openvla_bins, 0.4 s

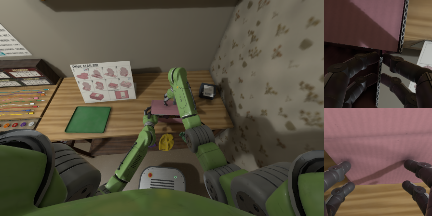R 79 -36 783, 1 48 88, -100 -6 4, 77, tips 18 -47 146, 18 46 147, -18 46 146, -18 -46 147. L -67 13 800, 5 -58 81, -99 6 10, 0, tips 17 11 145, 18 -6 146, -18 -7 146, -18 9 146. Base. Camera 781, 0 -54 -84

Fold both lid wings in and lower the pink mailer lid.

128 128 128 128 128 128 152 128 128 129 128 128 128 128 128 128 128 128 128 128 129 127 128 124 130 54 128 142 129 128 114 129 128 113 128 128 142 128 128 128 128
